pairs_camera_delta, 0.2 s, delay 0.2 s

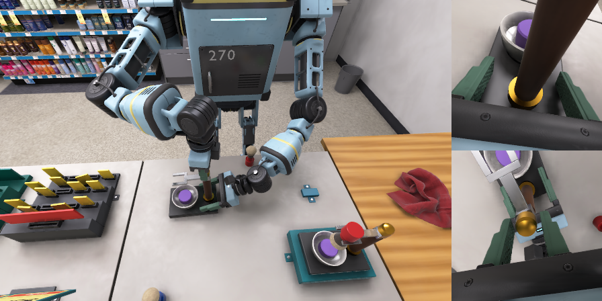R -61 59 598, 0 64 77, 10 -76 64, 34. L -79 163 718, -91 33 24, -11 -77 63, 80. Base. Camera 1491, 0 -64 -77

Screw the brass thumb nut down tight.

R: position x=+0 y=+0 z=+0 rotation rx=+0.0 ry=-8.0 rz=-9.7 grip=+5 | L: position x=+2 y=+7 z=+10 rotation rx=+0.0 ry=+1.3 rz=-1.2 | base forward=+0 left=+0 turn_left=+0.0
